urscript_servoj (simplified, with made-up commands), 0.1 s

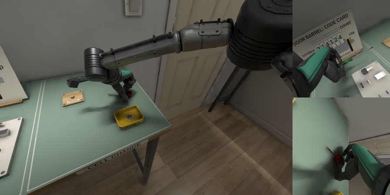R joints 129 12 -117 93 73 -86 82, 578 -52 864, -6 -40 -92, 99 -16 1, 28, tips 16 17 107, 16 77 107, 6 43 74, -10 40 66, -21 39 59. L joints 110 98 -77 106 -84 68 -155, 501 441 971, 4 -29 -96, -98 -17 1, 2, tips 18 -33 107, 19 -57 108, 7 -44 68, -10 -41 61, -20 -38 55. Torso joints 144. Base. Head -14 27. Camera 203 -22 1187, 71 -21 -67, -23 -97 6
right: servoj([2.2492, 0.2052, -2.0417, 1.6175, 1.2734, -1.5095, 1.4228])
right: rq_move(181)
right: set_thumb([0.016, 0.017, 0.107])
right: set_index([0.016, 0.077, 0.107])
right: set_middle([0.006, 0.043, 0.074])
right: set_ring([-0.010, 0.040, 0.066])
right: set_little([-0.021, 0.039, 0.059])
left: servoj([1.9232, 1.7027, -1.3499, 1.8553, -1.4720, 1.1786, -2.7042])
left: rq_move(249)
left: set_thumb([0.018, -0.033, 0.107])
left: set_index([0.019, -0.057, 0.108])
left: set_middle([0.007, -0.044, 0.068])
left: set_ring([-0.010, -0.041, 0.061])
left: set_little([-0.020, -0.038, 0.055])
set_torso([0.144])
set_base([0.000, 0.000, 0.0000])
set_head([-0.2402, 0.4789])

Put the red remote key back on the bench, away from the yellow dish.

right: rq_move(200)
right: set_thumb([0.017, 0.023, 0.106])
right: set_index([0.017, 0.072, 0.107])
right: set_middle([0.006, 0.044, 0.073])
left: rq_move(255)
left: set_thumb([0.019, -0.042, 0.102])
left: set_index([0.020, -0.048, 0.103])
left: set_middle([0.007, -0.044, 0.069])
left: set_ring([-0.010, -0.042, 0.061])
set_base([0.000, 0.000, 0.0003])
